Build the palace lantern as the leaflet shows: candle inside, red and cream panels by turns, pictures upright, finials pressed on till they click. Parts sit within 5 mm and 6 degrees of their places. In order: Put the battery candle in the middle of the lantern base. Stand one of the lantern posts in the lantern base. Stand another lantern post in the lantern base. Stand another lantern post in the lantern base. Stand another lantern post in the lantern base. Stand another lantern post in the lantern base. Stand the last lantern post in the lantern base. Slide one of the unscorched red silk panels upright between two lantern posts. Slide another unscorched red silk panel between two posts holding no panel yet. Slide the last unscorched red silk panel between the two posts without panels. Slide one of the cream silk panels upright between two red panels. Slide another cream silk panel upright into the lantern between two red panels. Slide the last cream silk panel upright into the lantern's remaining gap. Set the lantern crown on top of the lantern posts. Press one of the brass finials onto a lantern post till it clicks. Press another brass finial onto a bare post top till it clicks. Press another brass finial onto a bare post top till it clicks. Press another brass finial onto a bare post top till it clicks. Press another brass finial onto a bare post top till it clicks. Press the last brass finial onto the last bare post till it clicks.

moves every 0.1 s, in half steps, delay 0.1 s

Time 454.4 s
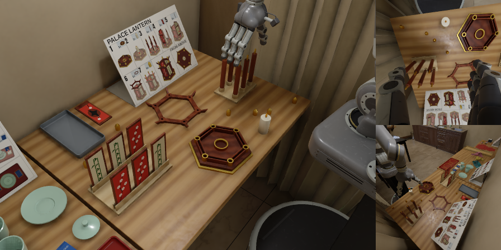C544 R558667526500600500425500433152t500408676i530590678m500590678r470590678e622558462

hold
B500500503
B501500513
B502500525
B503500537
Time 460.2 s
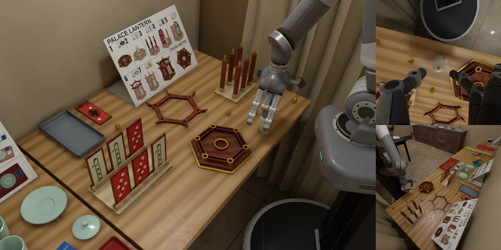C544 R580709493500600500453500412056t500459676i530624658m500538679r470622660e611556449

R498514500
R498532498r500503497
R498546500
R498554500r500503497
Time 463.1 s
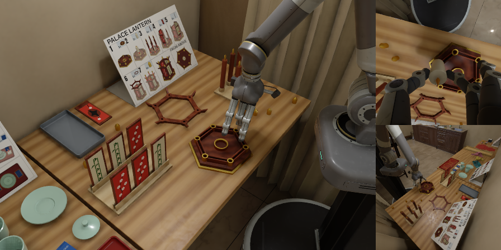C544 R550708475501600500452501412034t500469676i530598675m500527678r470602673e599559445

R418508450
R440512464r500497501
R464518478i500499500r500496502
R484514492r500495502
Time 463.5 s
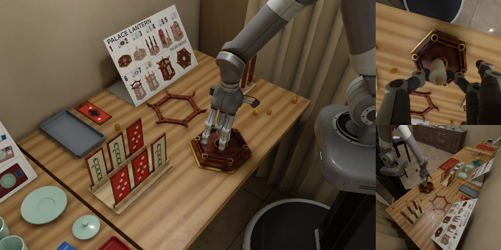C544 R536712467501600500452501412034t500469676i530595676m500527678r470600674e589562443

Ri500499500r500495502
R500500500
hold
hold
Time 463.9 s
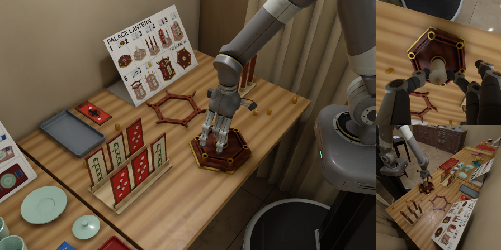C544 R535712466500600500453500412034t500469676i530595676m500527678r470596676e589563443

R500502500
R500506500
R500510502
R500512502500500502500
R500510500
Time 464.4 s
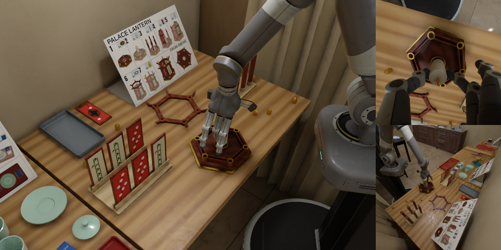C544 R535714467500600500453500412034t500469676i530595676m500527678r470596676e587564444

R500508500
R500508500
R500508500
R502508500
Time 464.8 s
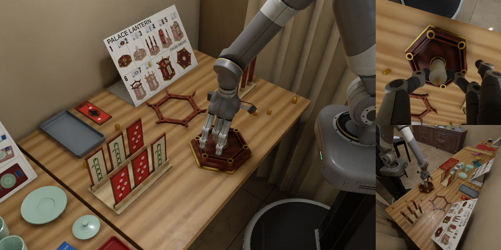C544 R535716467499600500453500412034t500469676i530595676m500527678r470596676e586564445

R500508500
R500508500
R500508500
R500508500
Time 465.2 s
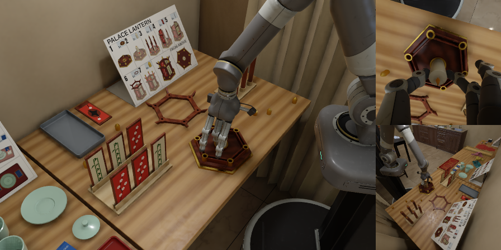C544 R535718467499600500453500412034t500469676i530595676m500527678r470596676e584565445

R500508500
R500506500
R500504500
hold
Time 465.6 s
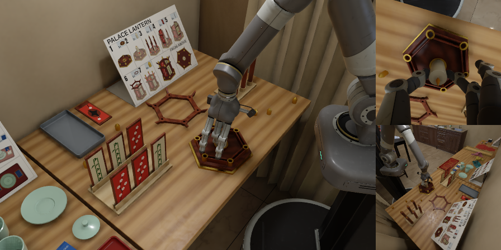C544 R535719467499600500453500412034t500469676i530595676m500527678r470596676e583566446

hold
R500500500
hold
hold
hold
R500500500
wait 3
Rt500507499m500489497r500499501
Rt500503499m500496499r500499500
Rt500499500m500501500r500500499
Rt500498500m500502500r500501500
Rt500497500m500503500
Rt500496500m500504500
Rt500493500i500514493m500507500r500512493
Rt500496500i500520489r500520488
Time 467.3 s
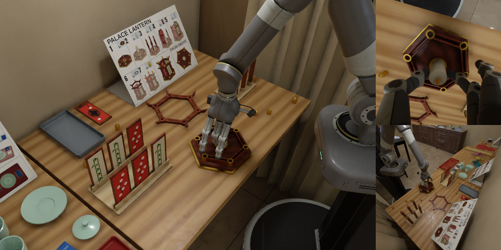C544 R535719467499600500453500412044t500464676i530597675m500532678r470598675e583566446

Ri500520488r500520487
Ri500515489r500516489
R500498500t500503500i500513490m500496500r500511491
R500488500t500505500m500495500
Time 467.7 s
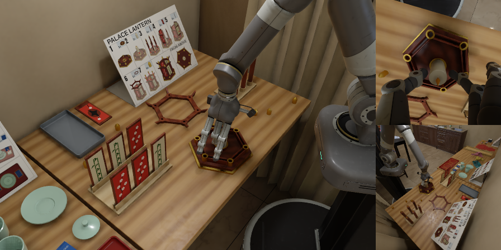C544 R535719467499600500453500412050t500462676i530620661m500535678r470622660e583566445

R500474500m500495500r500503497
R502450500t500505500m500495500
R502426500t500505500m500495500
R502406510498508500500t500502500m500496499r500503497
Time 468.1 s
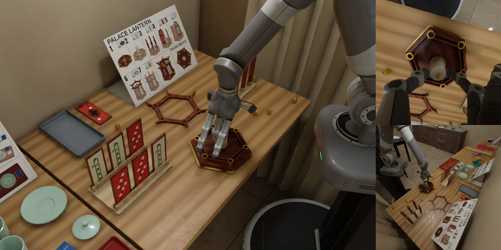C544 R535708467499600500453499412038t500468676i530625657m500529678r470621660e592561443

R504396524498518498500t500505499i500497502m500492498r500501499
R512404548500526498500t500501500i500500499m500498500r500504497
R520420570500530498500t500504499i500499500m500495499r500503498
R524440590500534498500t500500501i500503497m500503501r500505496
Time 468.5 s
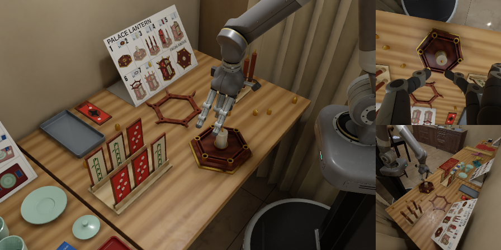C544 R537689474499600500440499420030t500471675i530620661m500524677r470622660e607556441

R526460604500536498500i500503497r500502498
R528476610500538498500i500506494
R531486612500538500500
R531494612500538500500
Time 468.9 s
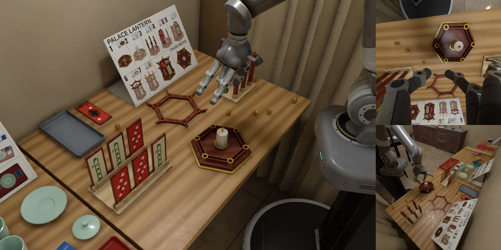C544 R543681497499600499420499439032t500471676i530618663m500526678r470624657e606557446

R530500612500536498500
R530502612502534498500
R528504610502532500500
R528504604502528500500
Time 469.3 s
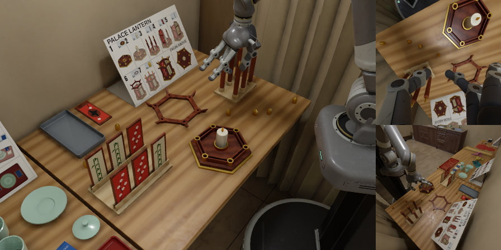C544 R550681522500600499407499463033t500471676i530619662m500527678r470625657e599561455

R528508596502524500500
R520512572502516500500
R514512548502510500500
R506508524
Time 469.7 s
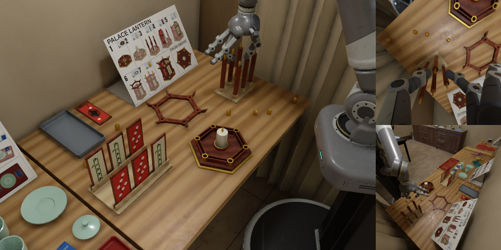C544 R555683540500600499402499478033t500471676i530619662m500527678r470625657e594566464

hold
hold
hold
R500520498
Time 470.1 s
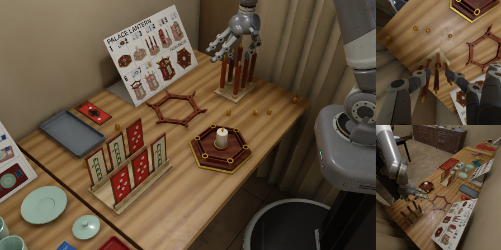C544 R556684542499600500402499480033t500471676i530619662m500527678r470625657e594566465

R502540498
R500554500e478516514
R500558500500500502500e476518516
R500552500
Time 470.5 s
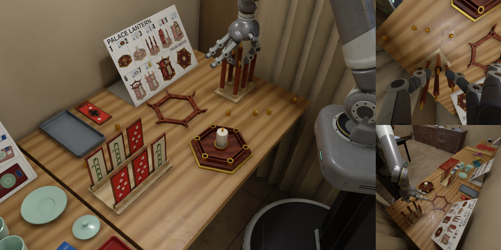C544 R556693542499600500402499480033t500471676i530619662m500527678r470625657e590569468

R502540500t500505500m500496500
R502522500t500506500m500495500
Rt500506500
Rt500506500m500495500
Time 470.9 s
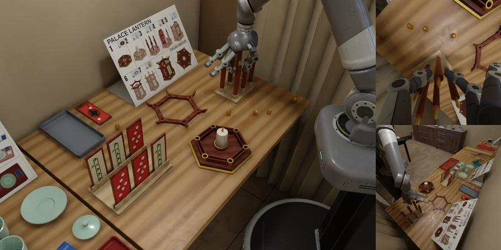C544 R556700542499600500402499480024t500475676i530619662m500523678r470625657e588571470

Rt500506500m500495500
Rt500506500m500495500
Rt500502499m500499499
Rt500504498i500504496m500494498r500498502
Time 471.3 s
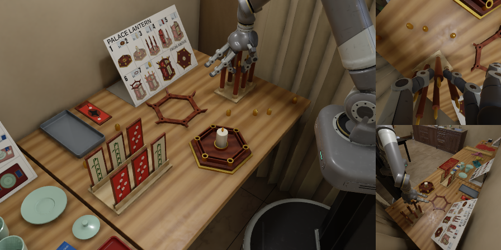C544 R556700542499600500402499480018t500479677i530619662m500520679r470625657e588571470

Rt500506497i500501499m500489496r500493506
Rt500507497i500496503m500487495
R500498500i500494504r500492506
R500486500t500508498i500495504r500492506
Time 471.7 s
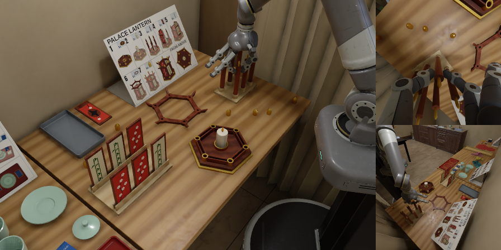C544 R556700542499600500402499480016t500480676i530612667m500519678r470618663e588571470

R500470498t500508497i500497502m500488496r500492506
R500450494r500492505
R498434486i500499500r500492505
R494430460i500498501r500492505
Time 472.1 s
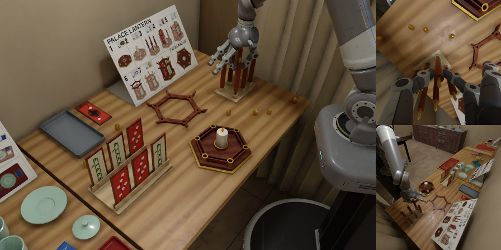C544 R556692541498600500402499480016t500480676i530609670m500519678r470609669e592567465

R490436430i500496503r500492505
R488450406i500494503r500492504
R486464392i500496502r500495502
R484478384i500500499r500497501
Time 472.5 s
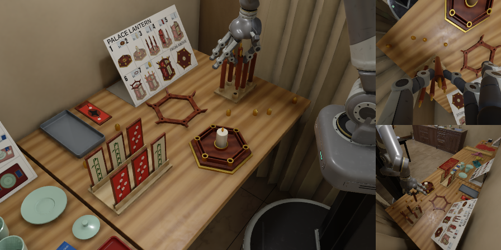C544 R554679525498600501402498480016t500480676i530603673m500519678r470599674e603559451

R481486382i500497501r500496501
R481492382i500495502
R483496382i500493503
R483498382t500507498i500494503
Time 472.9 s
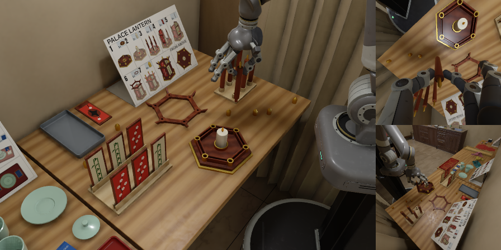C544 R550676499498600501402499480016t500480676i530600674m500519678r470595676e615554441

R483500382
R483500382
R483502384
R483506384
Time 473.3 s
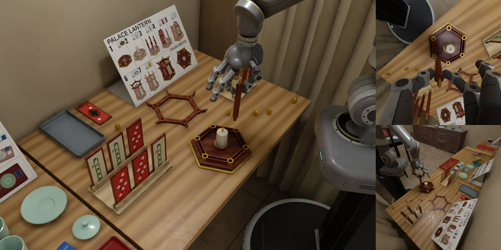C544 R546676469499600501402499480016t500480676i530595676m500519678r470594676e622553436

R483512386
R486532402
R490552424
R494556456
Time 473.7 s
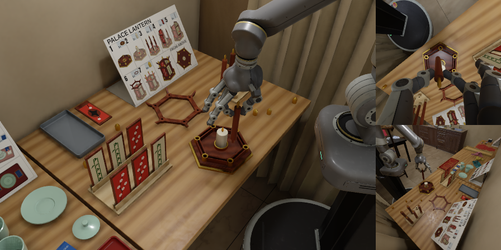C544 R543683447499600501402499480016t500480676i530595676m500519678r470594676e620553434

R498544482
R500524498
R500508502
hold
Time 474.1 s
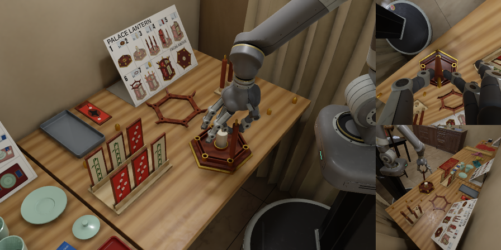C544 R542690445499600500402499480016t500480676i530595676m500519678r470594676e615554434

hold
hold
R500504502
R500508502
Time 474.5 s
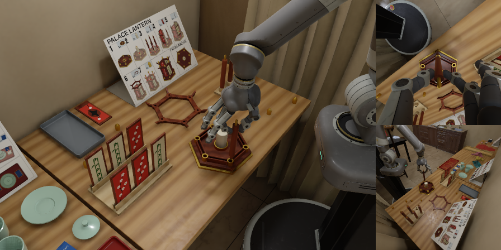C544 R542690445499600500402499480016t500480676i530595676m500519678r470594676e615554434

R500510502498500502500
R500510502
R500510502
R500512500
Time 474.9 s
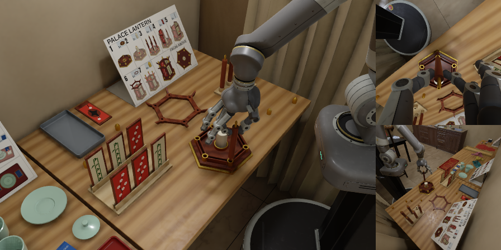C544 R542692445498600499402498480016t500480676i530595676m500519678r470594676e613554434

R500512500
R500510500
R500510500
R500510500
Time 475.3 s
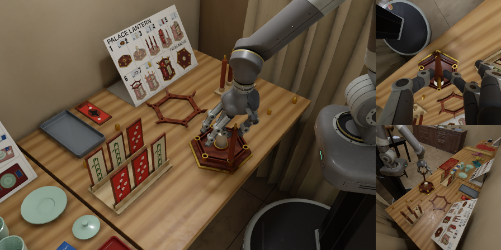C544 R542695445498600499402498480016t500480676i530595676m500519678r470594676e611555434

R500510500
R500510500
R500510500
R500510500
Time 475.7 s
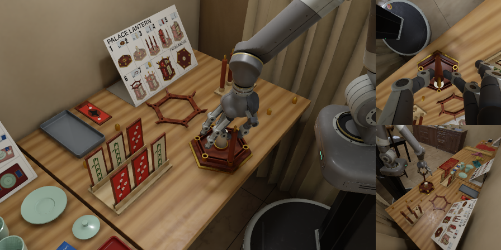C544 R542697445498600499402498480016t500480676i530595676m500519678r470594676e609555435

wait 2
Rt500506498m500491497
Rt500502499m500497499
Rt500499500m500501500
Rt500498500m500502500
Rt500496500m500503500
Rt500495500m500504500
Rt500494500i500515492m500505500r500514493
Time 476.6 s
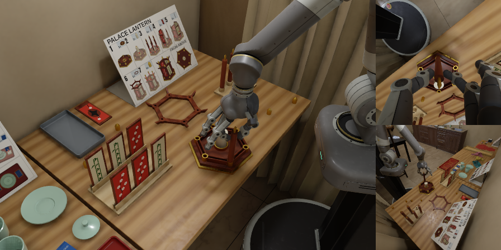C544 R542698445498600499402498480023t500477676i530595676m500523678r470594676e608555435

Ri500519489m500503500r500517491
Ri500519489r500521488
Ri500516489r500515490
R500498500t500498500i500512491m500501500r500512491
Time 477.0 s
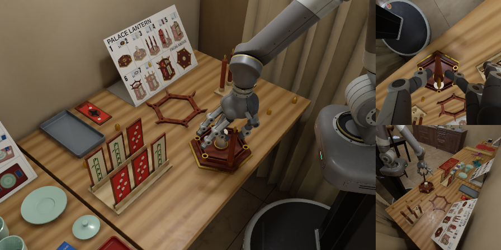C544 R542698445498600499402498480030t500472676i530617664m500526678r470616664e608555435

R500482500r500509493
R500464500i500504496
R502442500i500503497m500501500
R500432504i500503497
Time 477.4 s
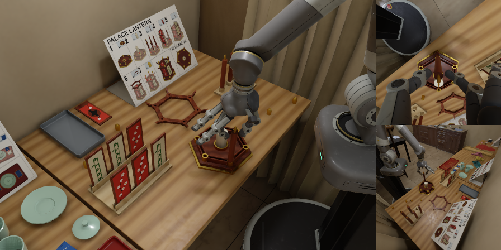C544 R542690445498600499402497480032t500471676i530621660m500526678r470625657e615554434

R500446526i500505496
R500468552
R498484584i500503497
R498490610
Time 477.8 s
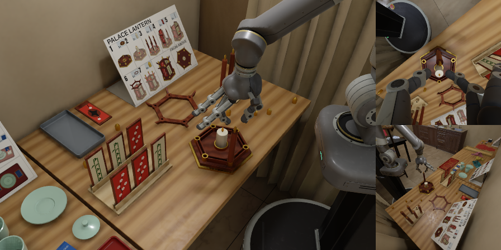C544 R542682456498600499402497479033t500471676i530625657m500527678r470625657e620553435

R501494622
R501496626
R501498626
R501500626
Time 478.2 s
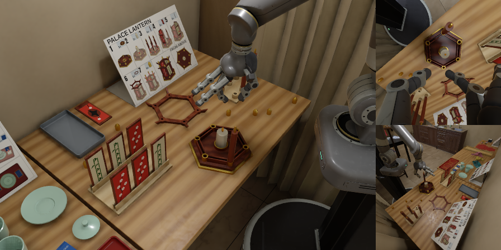C544 R542681480498600498402498479033t500471676i530625657m500527678r470625657e611555441

R501500626
R501500626504500498500
R501500624
R499502624
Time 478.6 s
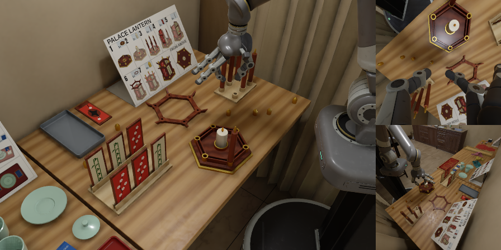C544 R542681509499600499402499479033t500471676i530625657m500527678r470625657e600559451

R501502626
R501504624
R501506620e456542562
R500508610
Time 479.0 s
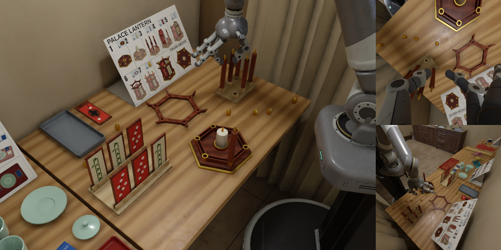C544 R542681536499600499402499479033t500471676i530625657m500527678r470625657e589568465

R498510584
R500512554
R500506526
hold
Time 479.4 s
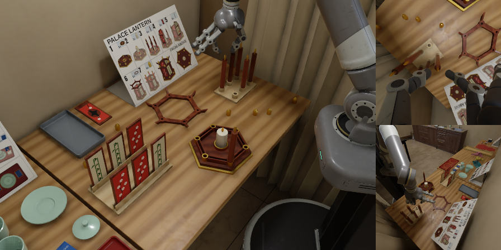C544 R542684553499600499402499479033t500471676i530625657m500527678r470625657e585574474

R500500498
hold
R500504500
R500518500
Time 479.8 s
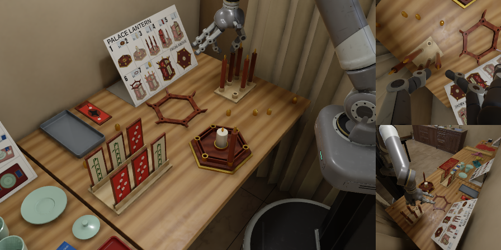C544 R542684553499600500402499479033t500471676i530625657m500527678r470625657e585574473

R500538498
R500554498
R500558500
R500552498
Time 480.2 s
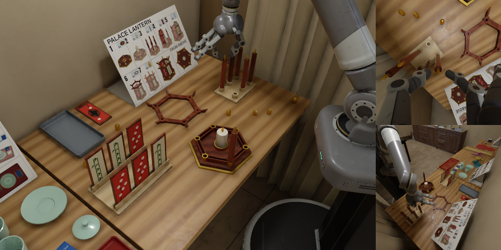C544 R542693553499600500402499479033t500471676i530625657m500527678r470625657e583578476

R500540500t500505500m500496500
R500522500t500506500m500495500
Rm500495500
Rt500506500m500495500
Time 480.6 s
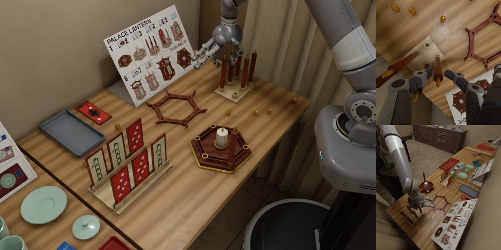C544 R542700553499600500402499480024t500475676i530625657m500523678r470625657e581579478

Rt500506500m500495500
R500500500t500506500m500495500
Rt500501500m500499500
Rt500503499i500498502m500495498
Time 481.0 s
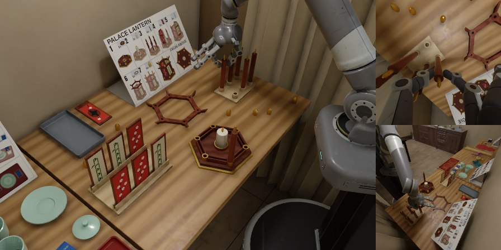C544 R542700553499600500402499479018t500479677i530625657m500520679r470625657e581579478

Rt500505497i500493506m500490496r500496503
Rt500508497m500487495r500491507
R500498500i500492506
R500486500t500508497i500492506r500492506
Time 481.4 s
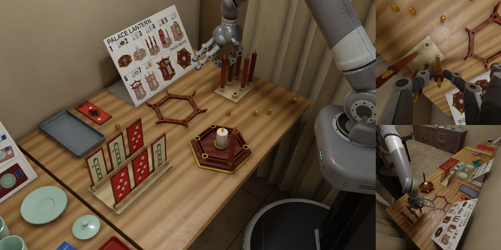C544 R542700553499600500402499479016t500480676i530617663m500519678r470617663e581579478

R500472498i500492506r500492506
R500458492i500492505r500492505
R496452482i500492505r500492505
R490458452500496500500i500492505r500492505
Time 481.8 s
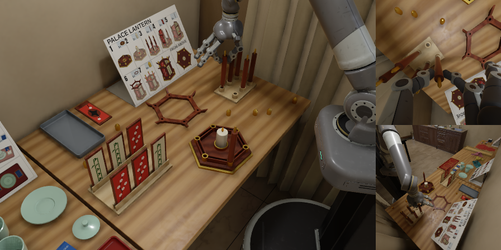C544 R542691550498600500402499479016t500480676i530607670m500519678r470607670e584576474

R484470422500492498500i500492505r500492505
R478478400500492498500i500492505r500492505
R476484390498490500500
R476490386498488500500
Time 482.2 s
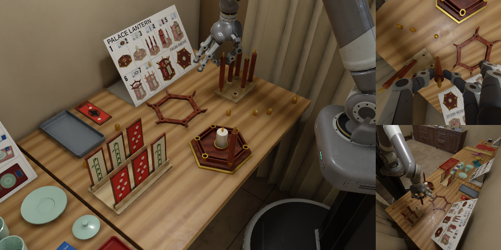C544 R537686527498600500404499472016t500480676i530599675m500519678r470599675e589567462

R476494386500488498500
R475496386500488498500
R475498386498488500500
R475500386498488500500
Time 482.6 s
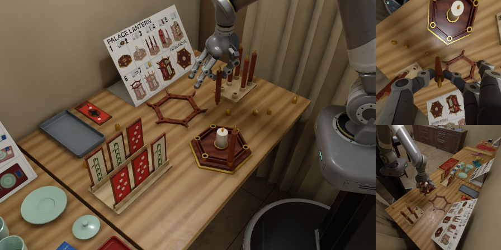C544 R531686502499600500407499463016t500480676i530598675m500519678r470598675e594561450

R473500386498486500500
R473500386498486500500
R475500386500488500500
R475502386500488500500
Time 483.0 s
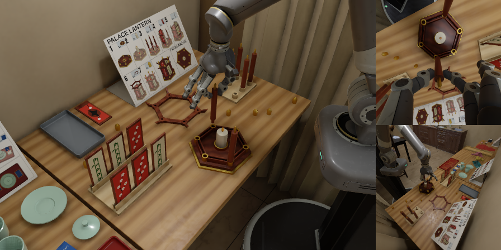C544 R526686479499600500411499455016t500480676i530598675m500519678r470598675e598559442

R475504386498488498500
R476506392498490500500
R480508406498494500500e494500472
R488512432498496500500
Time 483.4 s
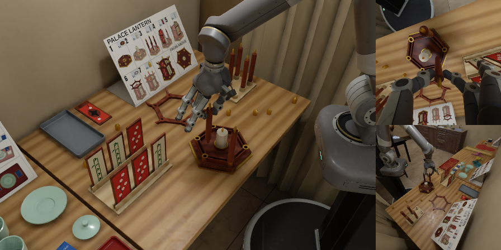C544 R521687456499600500414499449016t500480676i530598675m500519678r470598675e598558436

R492516458
R496510482498498500500
hold
R500500500
